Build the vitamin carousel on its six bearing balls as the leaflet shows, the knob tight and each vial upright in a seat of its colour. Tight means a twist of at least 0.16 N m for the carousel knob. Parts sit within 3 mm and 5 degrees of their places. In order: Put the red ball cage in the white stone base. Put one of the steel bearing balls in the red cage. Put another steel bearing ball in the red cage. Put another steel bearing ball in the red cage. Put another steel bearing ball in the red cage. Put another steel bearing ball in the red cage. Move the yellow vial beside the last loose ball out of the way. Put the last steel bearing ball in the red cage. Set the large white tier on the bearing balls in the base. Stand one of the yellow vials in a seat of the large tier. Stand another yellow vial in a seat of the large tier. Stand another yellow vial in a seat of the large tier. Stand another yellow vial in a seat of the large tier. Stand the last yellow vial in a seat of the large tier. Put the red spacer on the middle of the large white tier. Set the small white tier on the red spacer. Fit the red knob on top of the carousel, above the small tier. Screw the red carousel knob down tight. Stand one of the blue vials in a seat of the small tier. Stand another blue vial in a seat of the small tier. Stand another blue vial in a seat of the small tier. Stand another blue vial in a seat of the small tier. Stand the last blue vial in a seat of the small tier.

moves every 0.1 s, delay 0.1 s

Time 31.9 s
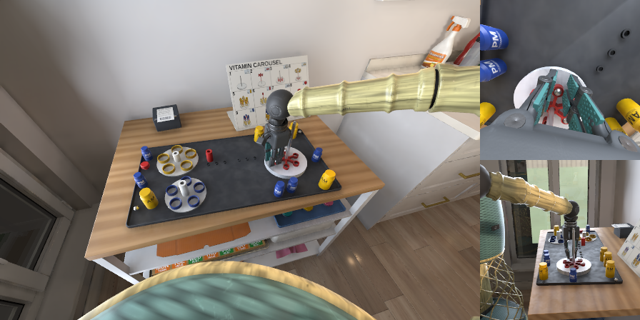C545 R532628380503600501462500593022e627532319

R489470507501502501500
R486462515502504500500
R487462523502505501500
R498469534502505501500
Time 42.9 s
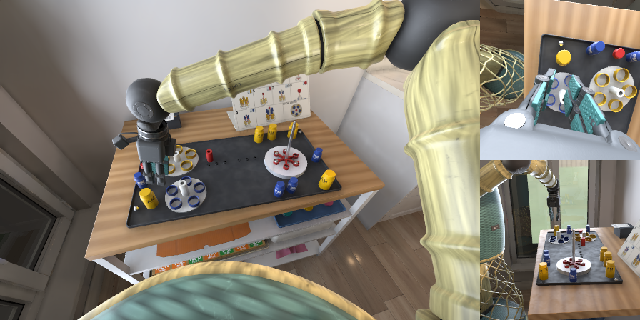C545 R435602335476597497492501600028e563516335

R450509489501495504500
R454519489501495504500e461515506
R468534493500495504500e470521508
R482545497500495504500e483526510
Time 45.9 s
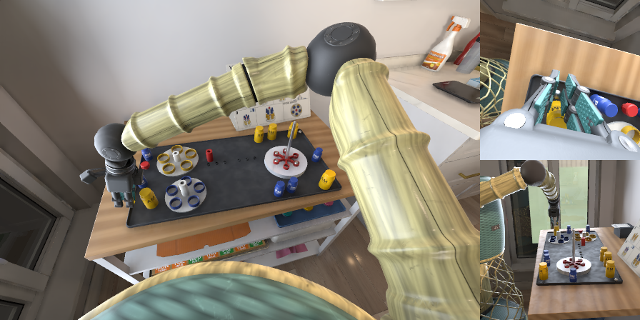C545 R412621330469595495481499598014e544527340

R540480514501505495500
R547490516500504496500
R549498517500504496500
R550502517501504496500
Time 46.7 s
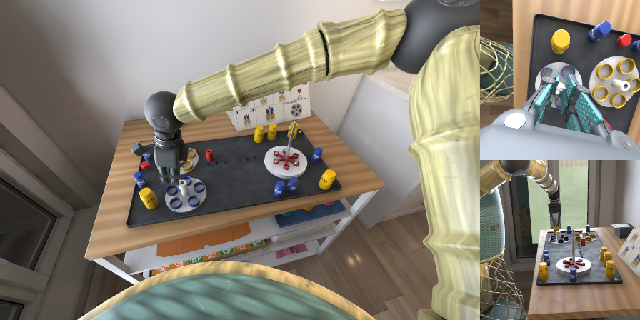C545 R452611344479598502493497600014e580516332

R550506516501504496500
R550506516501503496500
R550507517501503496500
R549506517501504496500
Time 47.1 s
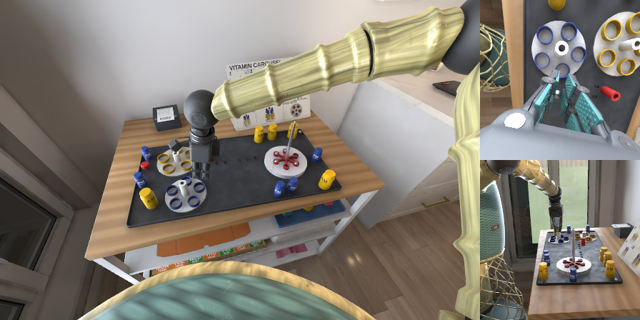C545 R472614350484599504498495600014e592515329

R549506516501504496500
R549506516501504496500
R549506517501504496500
R549506517501503496500
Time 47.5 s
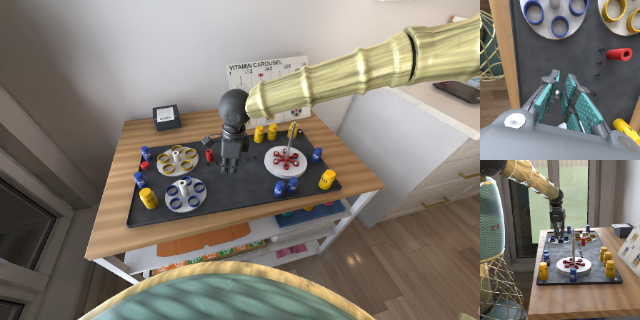C545 R494616358489599507504494600014e608515322

R549506516501503496500
R549506516502504496500
R549506516502504496500
R548506516501503496500
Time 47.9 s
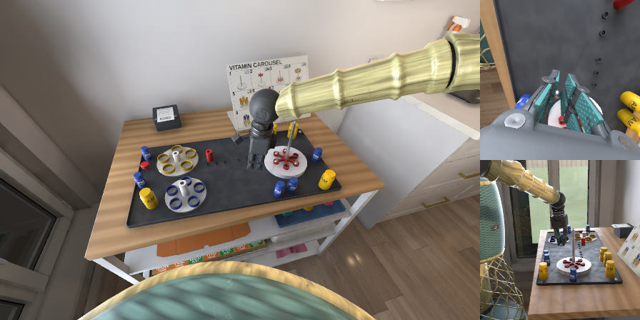C545 R516619365495599509509491599014e621516315

R546506516501503496500
R538505513501503497500
R527503509501502498500
R514501504
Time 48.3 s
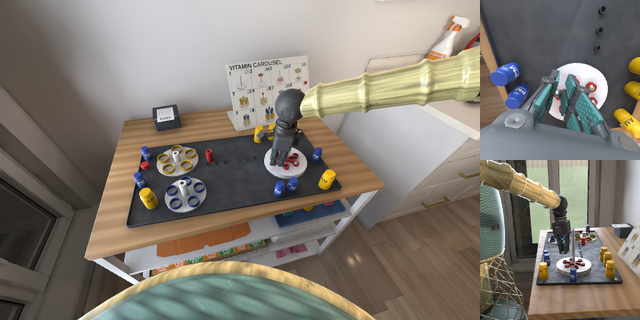C545 R535622372499599511513490599014e631518309

hold
R499499500500500499500
hold
hold
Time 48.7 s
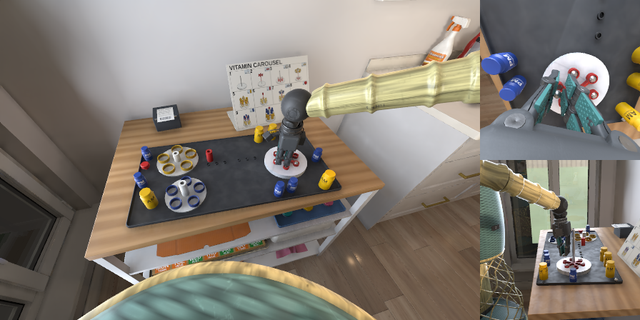C545 R539622373501599511513489598014e633518308

hold
R501506503
R502512505
R502514504500501500500
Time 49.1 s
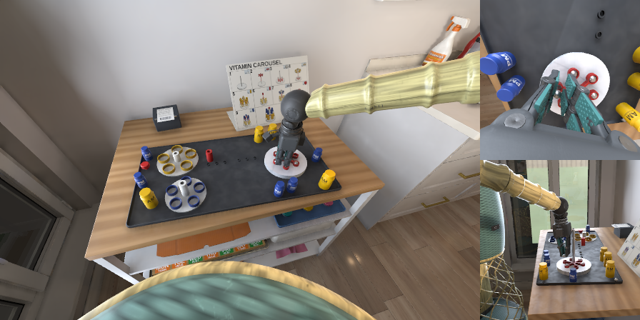C545 R540624375501599511513489598014e632520309

R501511502
R499506500
hold
hold
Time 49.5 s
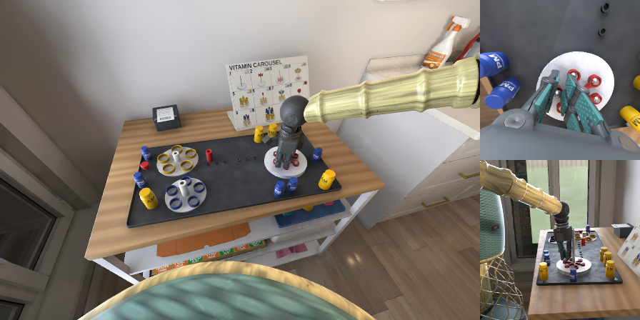C545 R540628375501599511514489598014e632521310

hold
R500499500500500500510
R500500500500500500506
R500500500
hold
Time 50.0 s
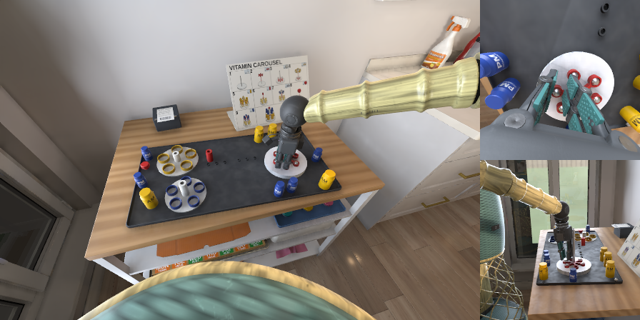C545 R540628375501599511514489598021e632521310

hold
hold
R489491496
R478482495499501500500
R472479507499503500500
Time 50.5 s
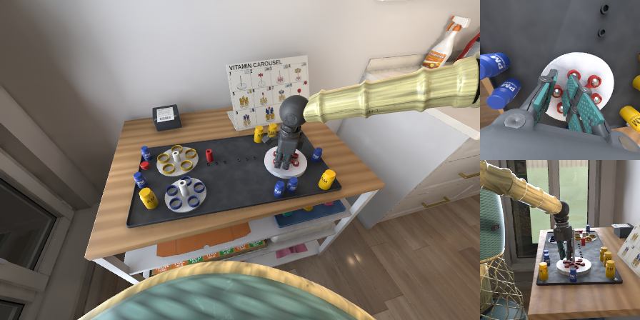C545 R538626374501599511514489598021e631520310

R471479524498504500525
R480481538497503501500
R493483545498503501500
R508488546499503501500
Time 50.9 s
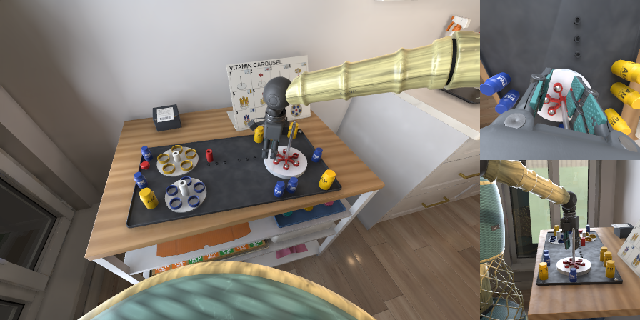C545 R527617383501600508519492598045e621518316

R520493545499503500500
R529497543499503500500
R534500539499503501500
R538500537499503501500
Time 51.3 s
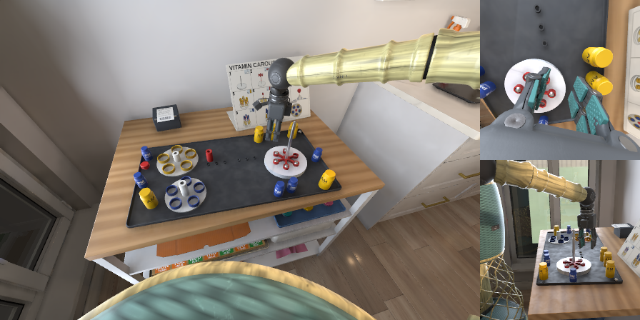C545 R536613405501600504524496597046e619524321

R539500536499503500500
R538500536499503500500
R536500535499503500500
R530501528499502500500
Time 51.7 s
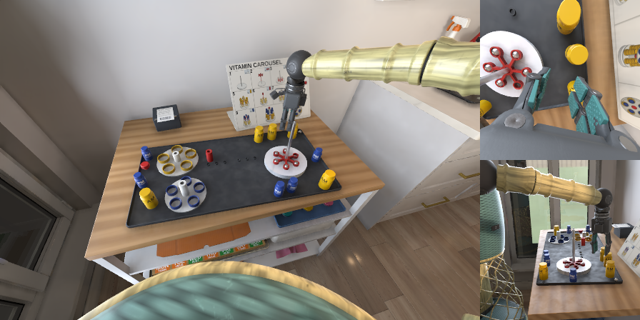C545 R553613422499600501529499596046e619531324

R522500519
R511500509501501499500
R503499503
hold
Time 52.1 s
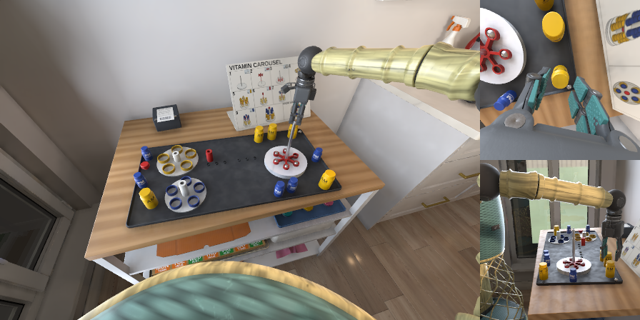C545 R560613429499600500531500595046e619534325

hold
hold
R500508499
R499516499
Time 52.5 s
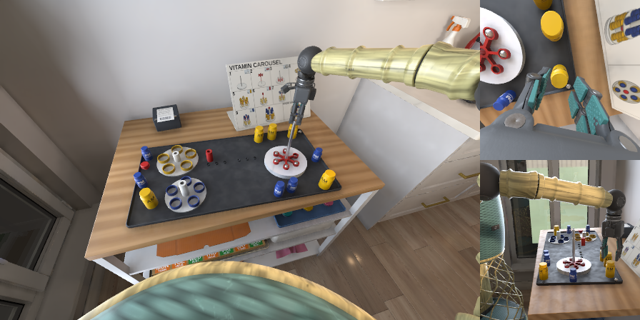C545 R560613429500600501531499595046e619534325

R499519500
R500515500
R500508499
hold
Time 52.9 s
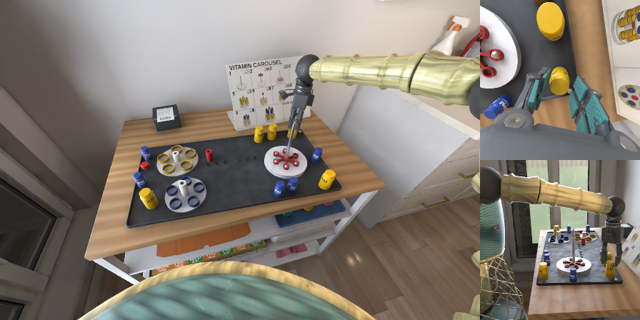C545 R560620429500600501531499595046e619537326

hold
R500499500500500499476
hold
hold
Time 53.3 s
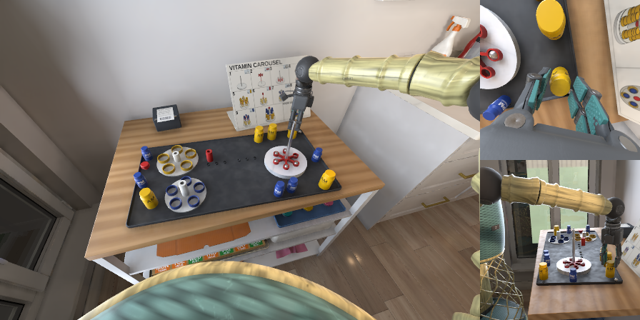C545 R560621429500600501531499595032e619537326

hold
hold
hold
R496493497
R492486492
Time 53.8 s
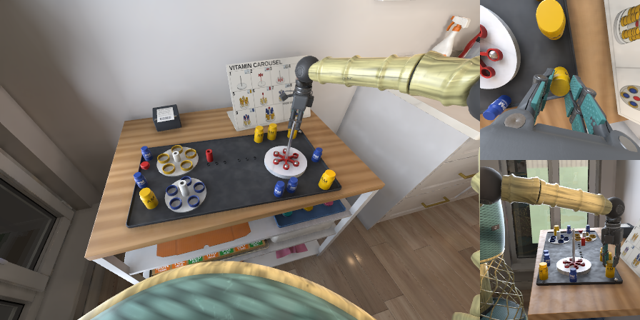C545 R560620429500600501531499595031e619537326

R486486484
R481491478
R483495481499500501500
R488497487499500501500
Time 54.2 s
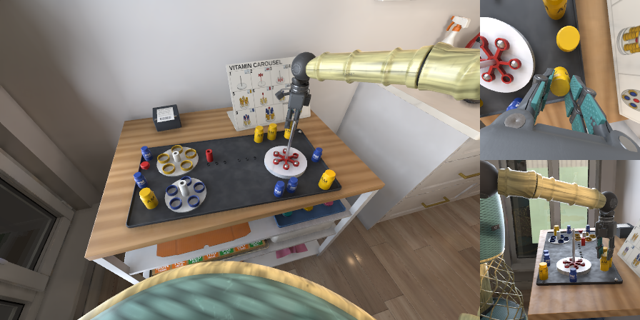C545 R553615421500600501531499595031e620531324

R493499493
hold
hold
hold
hold
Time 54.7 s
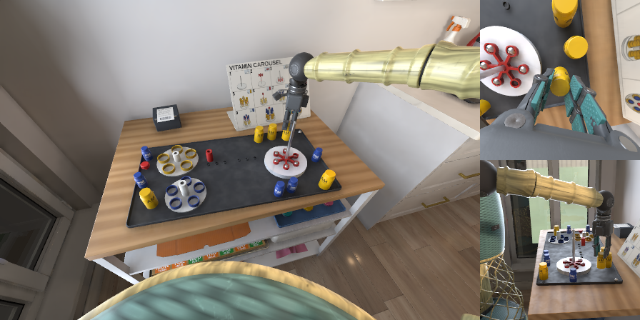C545 R551615419500600501531499595031e620530323

R500507500
R500513501
R500514501
R500510500
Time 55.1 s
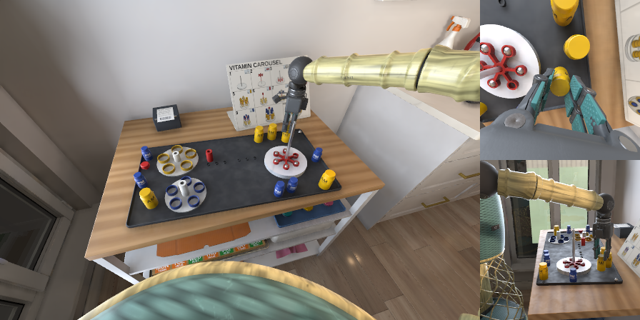C545 R552620419500600501531500595031e620533324

hold
hold
hold
R499500500500500500513
hold
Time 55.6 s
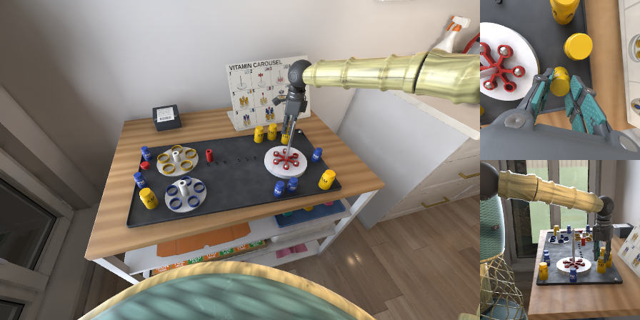C545 R552621419500600501531499595031e620533324

hold
R500500500
hold
hold
R503488503501499500500
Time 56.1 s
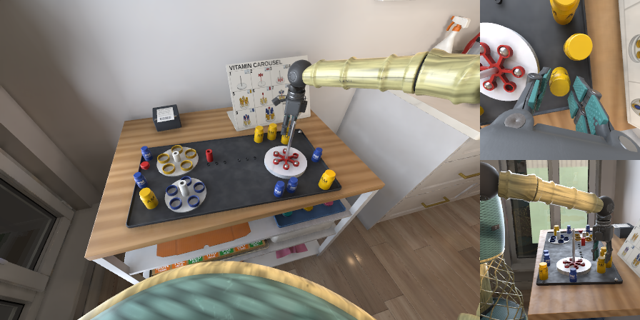C545 R551621419500600501531499595044e620533324

R508477509502497499500
R519479519503493499500
R527492527505490499481
R527512528506489499500
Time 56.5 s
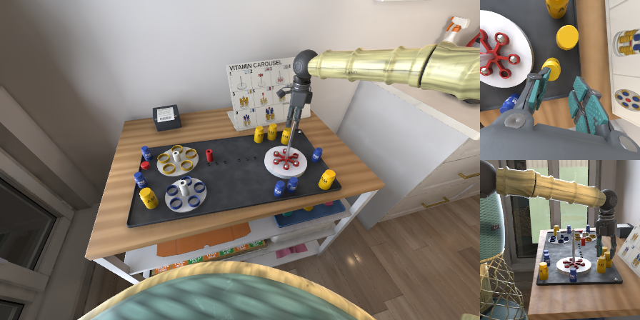C545 R559613427501600506521494598043e621533323

R520526522507488499500
R514528516506490499500
R510522510504493499500
R506512505503496499500
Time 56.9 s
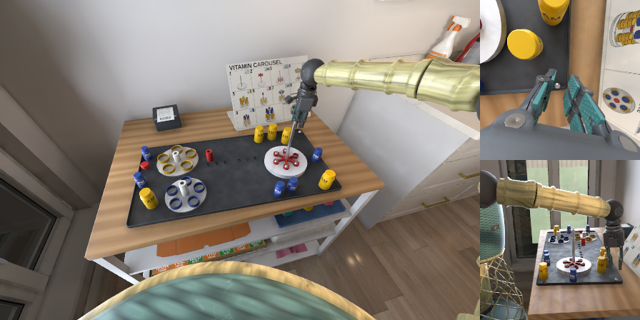C545 R566623434500599513508487599025e623539324

hold
hold
R499500500
hold
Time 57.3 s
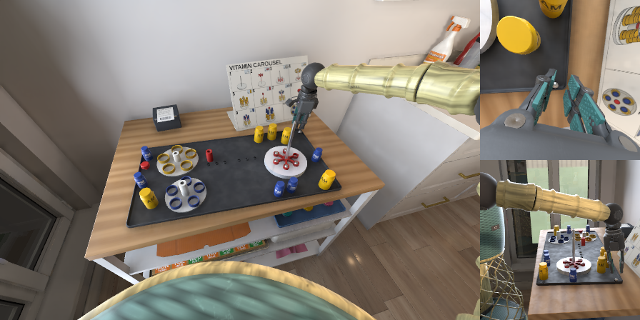C545 R567625435501599515506485599025e624541325

hold
hold
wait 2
R500503499500496500500
R500507498500491500500
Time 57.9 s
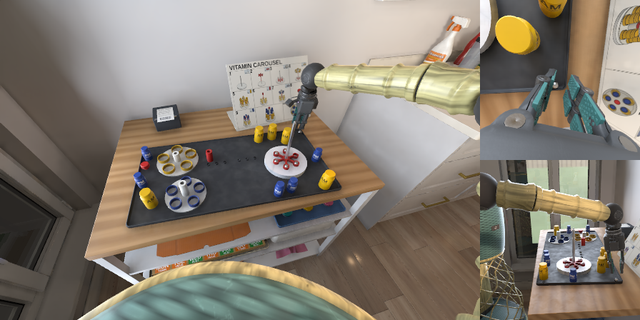C545 R567625435501599515506485599025e624541325

R501510497500489501500
R501511498500490501500
R500514499500494500500
R499516499500498500500
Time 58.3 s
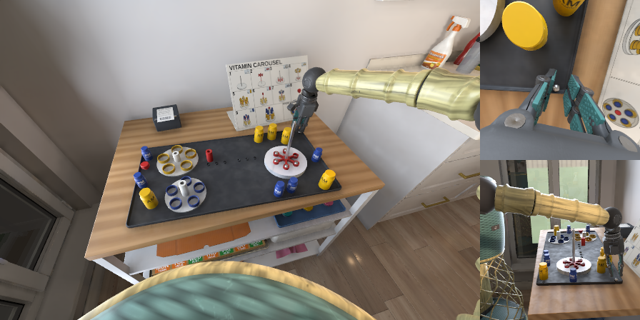C545 R567629434498599515491485599025e626544324

R500511497
R501503495
R501499494
R500500493
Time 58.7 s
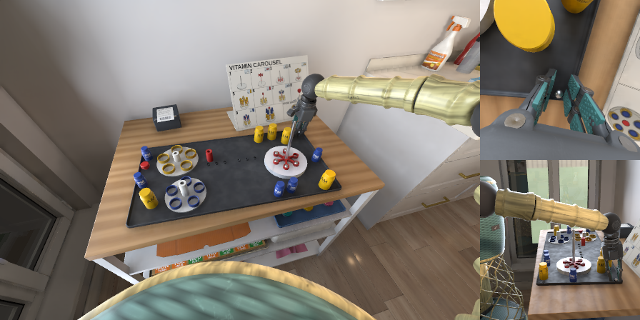C545 R567634433498599515489485598025e627546324

R500501494
R500501494
R500501494
R500501494
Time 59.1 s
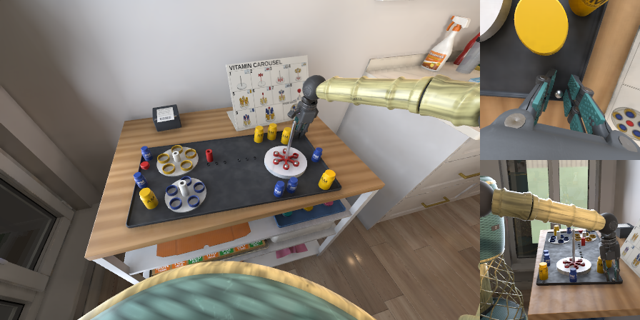C545 R567634430498599515489485598025e629545323

R501500496
hold
hold
R499500500500500500475
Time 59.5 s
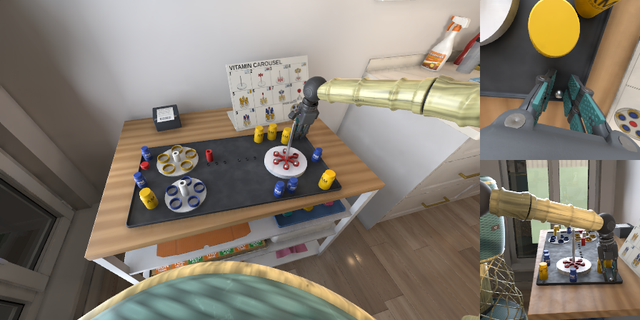C545 R568634429498599515489485598025e630545322

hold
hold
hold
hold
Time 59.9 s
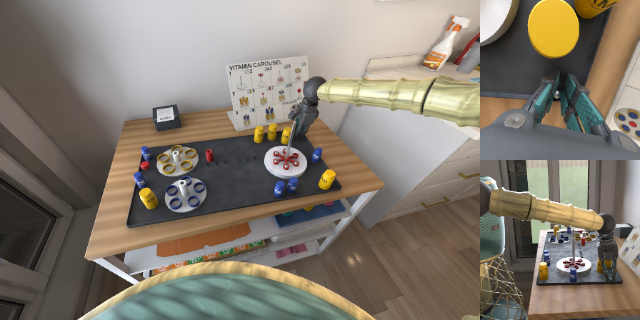C545 R568634429498599515489485598014e630545322

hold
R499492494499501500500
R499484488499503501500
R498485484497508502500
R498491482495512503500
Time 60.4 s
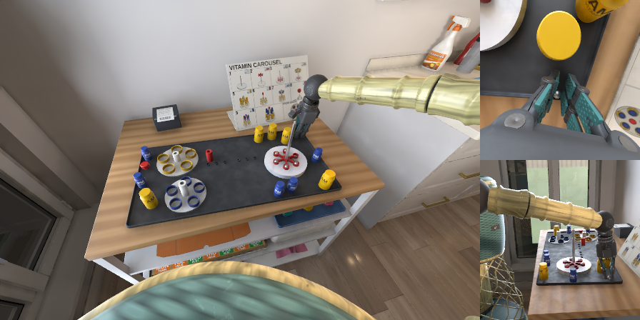C545 R567631426497599514492486599014e631542320

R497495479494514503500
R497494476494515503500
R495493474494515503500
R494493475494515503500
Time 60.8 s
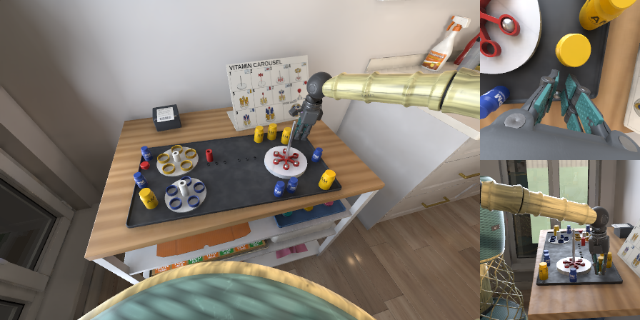C545 R566628417495600507513493599016e634539316

R491494475494515503500
R489493476494515503500
R488492478495515503500
R487493480495515504500
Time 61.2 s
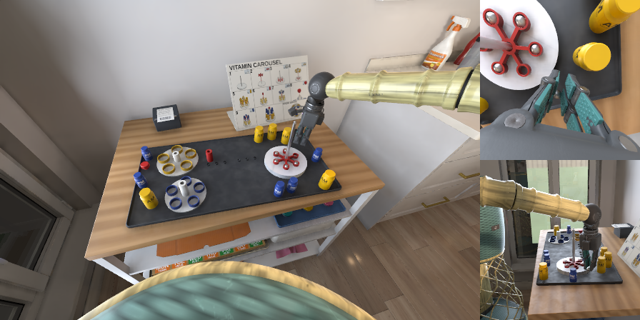C545 R562625405491600500538503592014e638534312

R486494481494515504500
R486494483494514503500
R488495487496511502500
R490497491497507502500
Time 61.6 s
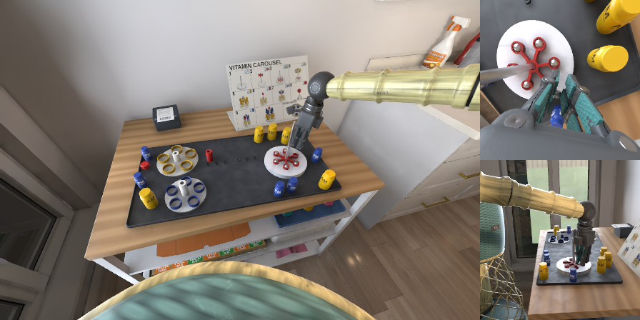C545 R557622397486599495555512583014e638532310

R495499495
R499500499500501501500
hold
hold
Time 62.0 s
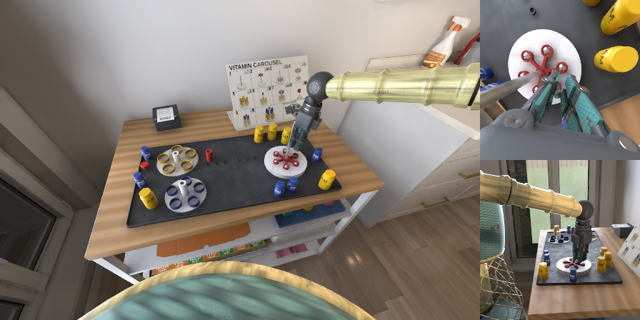C545 R555622395484598494560515578014e639532310

hold
R497506497
R495511495
R496512496
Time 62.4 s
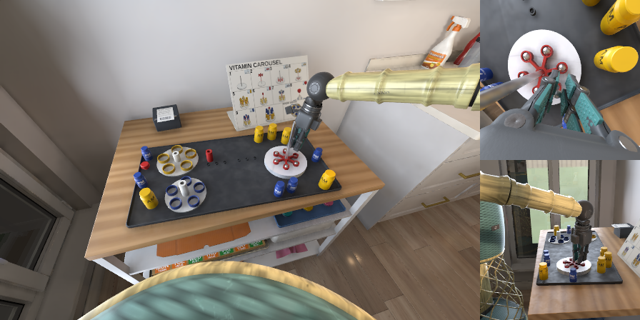C545 R554623394483598494560515578014e639532310

R498510498500501500500
R500506499
hold
hold
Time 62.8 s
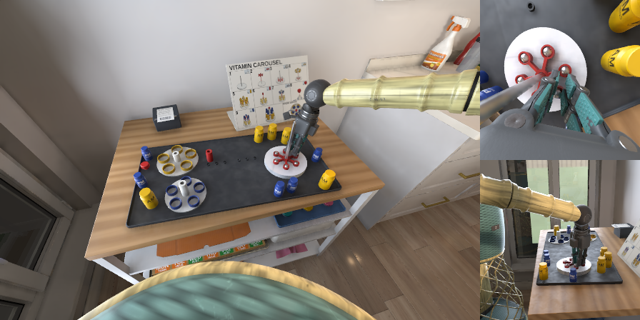C545 R553627393483598494561515578014e639534311

hold
R499500500500500500510
R499500500500500500506
hold
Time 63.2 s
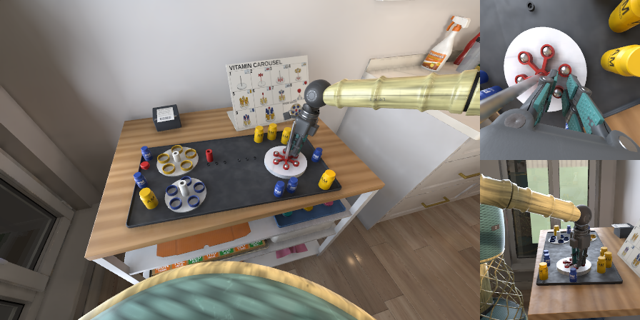C545 R553627393483598494561515578024e639534310

R500499500
hold
hold
hold
R501492507501497498500
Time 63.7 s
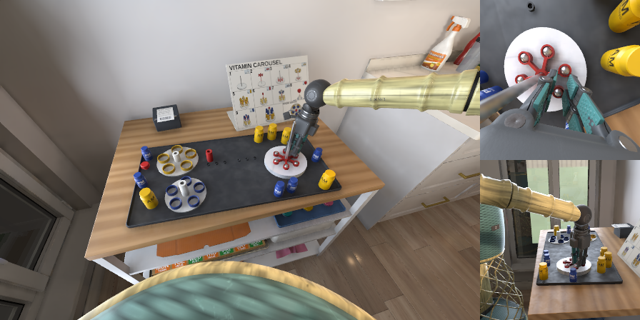C545 R553627393483598494561515578021e639534310

R503483514501494497500
R501479521502490495500
R497480525503487493500
R486481522503485492500
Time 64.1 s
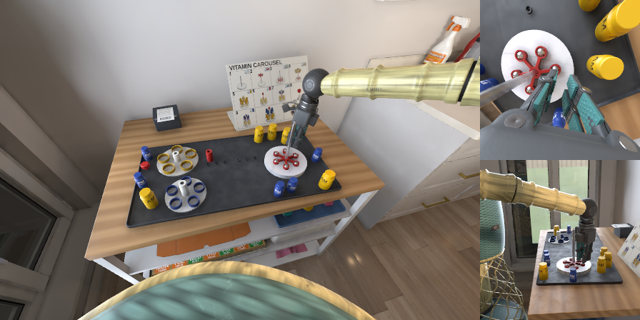C545 R554619402491600496550508586021e632530314

R477483514503485492500
R483489506502491495500e485498510
R494496501e504515504
Re512526503
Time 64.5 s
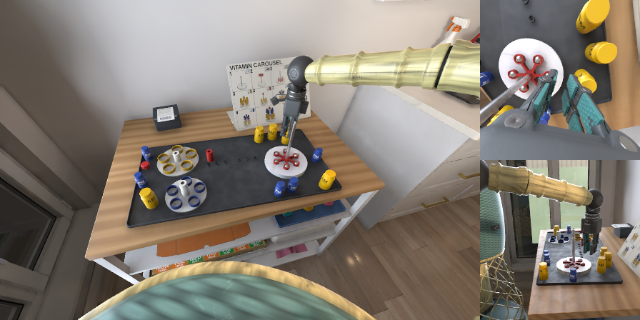C545 R548614405499600497538503592021e626528319

Re512528503
R498501500e510527503
Re509525502
Re508528503
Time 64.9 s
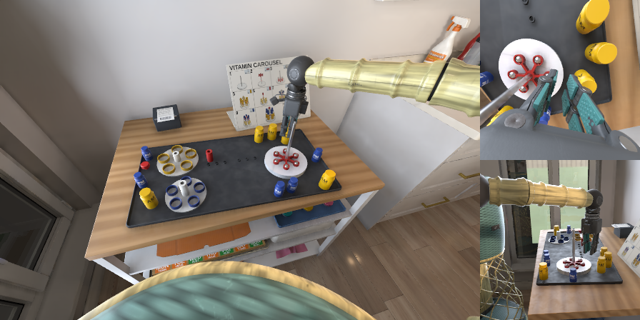C545 R548614405499600498538503592021e631542320

Re507528503
R492499500501497499512e500522506
R476494499502491496500e485504512
R463492498503487493500e472489517
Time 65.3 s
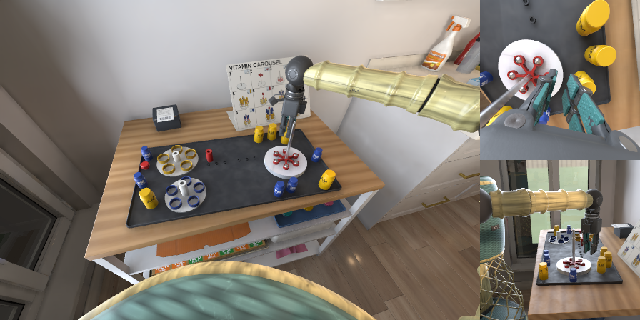C545 R545614405500600499535501594028e632550322

R460493498503485492500e469486517
R462497496503485492500e470489516
R463499495503485492500e470490515
R460499494503485492500
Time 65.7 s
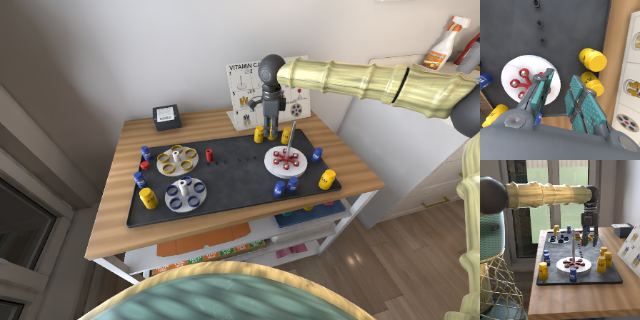C545 R528611404512599505513494599033e619546329

R458499493503485492500
R459499493504485493500
R460499493504485493500
R459499494503485492500
